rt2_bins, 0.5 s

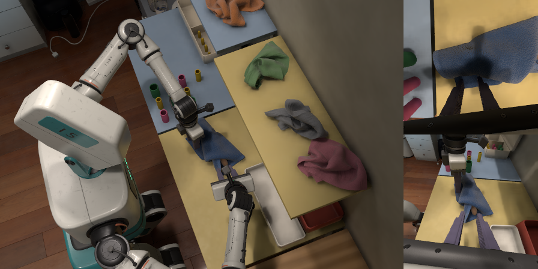R 437 -31 122, 7 71 -70, 99 -10 -1, 30. L 384 171 16, 0 0 -100, 20 -98 0, 34. Base. Camera 267 -600 1515, 9 46 -88, 93 -35 -9

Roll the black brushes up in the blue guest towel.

0 128 128 128 128 128 128 196 128 128 127 128 128 128 199 128 128 128
